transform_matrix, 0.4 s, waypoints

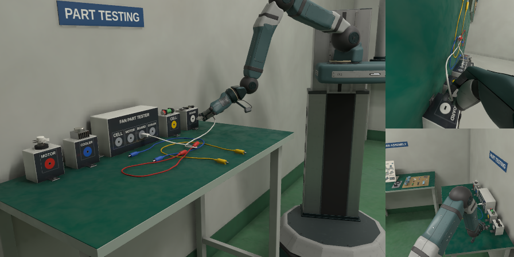R 332 -570 847, -21 -78 -59, 97 -26 0, 0, tips -5 48 118, 19 39 119, 7 45 62. Base. Camera 1696 -250 1148, -94 -25 -24, -25 97 -3
matrix: 0.150 0.966 -0.212 0.332 0.567 -0.260 -0.782 -0.570 -0.810 -0.003 -0.586 0.847; gripper: 0.000; thumb: -0.005 0.048 0.118; index: 0.019 0.039 0.119; middle: 0.007 0.045 0.062
base: 0.000 0.000 0.000

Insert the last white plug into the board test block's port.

matrix: 0.157 0.967 -0.200 0.339 0.625 -0.254 -0.738 -0.538 -0.765 -0.010 -0.645 0.832; thumb: 0.016 0.052 0.119; index: 0.019 0.043 0.121
